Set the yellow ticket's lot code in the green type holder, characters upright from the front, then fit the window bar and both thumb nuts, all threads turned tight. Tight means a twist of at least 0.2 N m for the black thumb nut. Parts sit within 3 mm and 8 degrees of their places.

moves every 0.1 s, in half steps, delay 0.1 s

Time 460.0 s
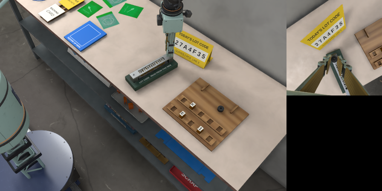C555 R526763499500600500507500400027e455588473

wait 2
R499502497
R499504497499500502500
R498508499
R500510500
R500508500
R500506500500502500500
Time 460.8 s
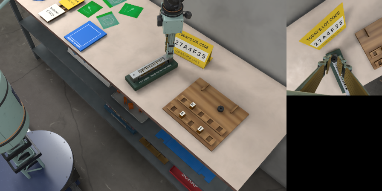C555 R526764499499600500507500400027e456589473

R498502499501516498500
R500502500500536500500
R500502500500556500500
R500502500500570500500
R500502500500578500500
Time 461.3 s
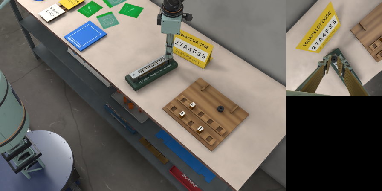C555 R526765499500600500482500402027e456589473

R500502500500580500500
R500502500500580500500
R500502500500578500500
R500502500500578500500
R500502500500580500500
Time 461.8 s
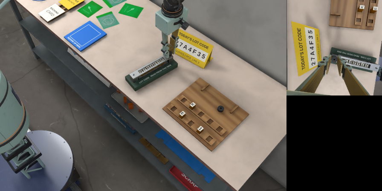C555 R526765499500600500419500441027e456589473

R500502500500578500500
R500502500500578500500
R500502500500578500500
R500502500500578500500
R500502500500578500500
